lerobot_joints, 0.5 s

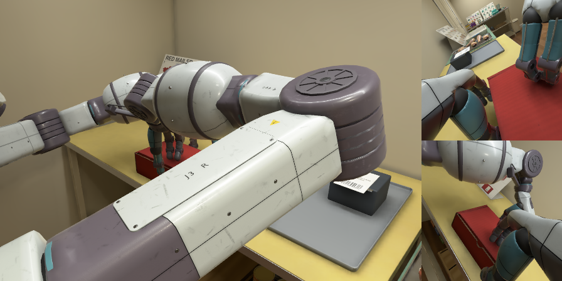R joints 146 19 -100 112 67 -65 75, 677 178 945, 4 2 -100, 89 46 4, 61, tips 21 17 153, 30 98 154, 6 99 155. L joints 112 40 -59 74 105 -86 -49, 846 195 899, -7 -2 -100, -12 99 -1, 61, tips 22 -17 153, 29 -99 155, 6 -99 155. Torso joints 273. Base. Camera 141 -510 1377, 66 64 -40, 70 -72 0
{"right_j1.pos": 145.8, "right_j2.pos": 19.2, "right_j3.pos": -100.2, "right_j4.pos": 112.0, "right_j5.pos": 67.4, "right_j6.pos": -64.9, "right_j7.pos": 74.5, "right_grip.pos": 51, "right_thumb_x.pos": 21.2, "right_thumb_y.pos": 17.4, "right_thumb_z.pos": 153.0, "right_index_x.pos": 29.7, "right_index_y.pos": 98.3, "right_index_z.pos": 154.1, "right_middle_x.pos": 5.9, "right_middle_y.pos": 99.2, "right_middle_z.pos": 154.5, "left_j1.pos": 111.9, "left_j2.pos": 39.5, "left_j3.pos": -59.3, "left_j4.pos": 74.1, "left_j5.pos": 104.6, "left_j6.pos": -86.3, "left_j7.pos": -48.9, "left_grip.pos": 52, "left_thumb_x.pos": 21.6, "left_thumb_y.pos": -17.1, "left_thumb_z.pos": 153.5, "left_index_x.pos": 29.5, "left_index_y.pos": -98.7, "left_index_z.pos": 154.7, "left_middle_x.pos": 5.6, "left_middle_y.pos": -99.0, "left_middle_z.pos": 154.9, "t1.pos": 273.4, "forward.pos": 0.0, "left.pos": 0.0, "turn_left.pos": 0.0}

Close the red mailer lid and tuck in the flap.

{"right_j1.pos": 144.8, "right_j2.pos": 19.0, "right_j3.pos": -100.6, "right_j4.pos": 112.9, "right_j5.pos": 66.2, "right_j6.pos": -65.2, "right_j7.pos": 75.9, "right_grip.pos": 52, "right_thumb_x.pos": 20.7, "right_thumb_y.pos": 17.4, "right_thumb_z.pos": 153.0, "right_index_x.pos": 29.7, "right_index_y.pos": 99.5, "right_index_z.pos": 154.6, "right_middle_x.pos": 6.1, "right_middle_y.pos": 99.0, "right_middle_z.pos": 154.6, "left_j1.pos": 111.9, "left_j2.pos": 39.5, "left_j3.pos": -59.3, "left_j4.pos": 74.0, "left_j5.pos": 104.6, "left_j6.pos": -86.3, "left_j7.pos": -48.9, "left_grip.pos": 51, "left_thumb_x.pos": 21.4, "left_thumb_y.pos": -17.1, "left_thumb_z.pos": 153.5, "left_index_x.pos": 29.9, "left_index_y.pos": -98.0, "left_index_z.pos": 154.7, "left_middle_x.pos": 5.6, "left_middle_y.pos": -99.1, "left_middle_z.pos": 154.9, "t1.pos": 273.4, "forward.pos": -0.1, "left.pos": 0.0, "turn_left.pos": 0.0}
